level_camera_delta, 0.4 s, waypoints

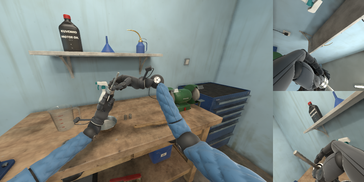R -118 127 432, -82 32 -48, -56 -23 80, 5, tips 17 30 123, 25 61 125, 6 44 75, -13 40 67. L -148 167 440, 40 -91 -14, -21 6 -98, 4, tips 17 -38 122, 24 -53 123, 6 -62 124, -14 -43 57. Head -20 19. Camera 1324, 0 33 94, 100 0 0

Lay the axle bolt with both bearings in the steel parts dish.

R499500500500500500495t500506500i499491500m500501500r500501500 L500500500500500500496t500481492i500502499m500518491r500501500
